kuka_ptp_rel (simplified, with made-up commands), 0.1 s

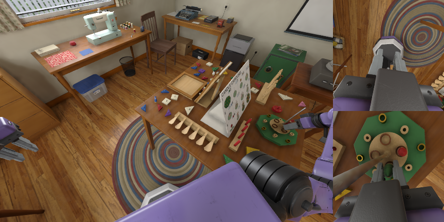R joints 141 135 77 74 -79 -111 -5, 158 -785 848, 33 -5 -94, -31 -95 -6, 22. L joints 130 77 69 118 61 128 -154, 400 329 1051, 0 0 -100, 50 -87 0, 27. Torso joints 713. Base. Camera 107 -29 1424, 57 -24 -79, -39 -92 0

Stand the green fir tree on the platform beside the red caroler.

R: PTP_REL {A1 0.78, A2 0.64, A3 -0.16, A4 0.47, A5 -1.23, A6 0.24, A7 -0.38}
R: GRIP(14.1)
L: PTP_REL {A1 -0.09, A2 0.02, A3 -0.02, A4 0.04, A5 0.01, A6 -0.14, A7 0.09}
